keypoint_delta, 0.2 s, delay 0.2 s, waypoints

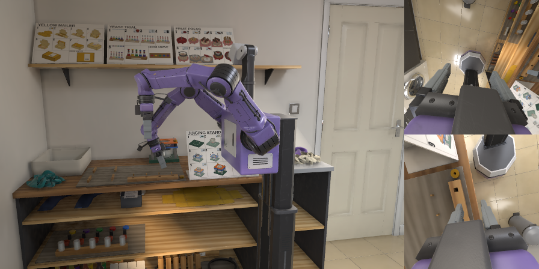R -216 460 1632, 34 94 5, 15 0 -99, 42. L -219 209 1202, 0 100 0, -18 0 98, 94. Base. Camera 1417, 0 17 98, 100 0 0

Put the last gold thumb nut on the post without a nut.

R500500500499501500497501500 L498500500 B449500499
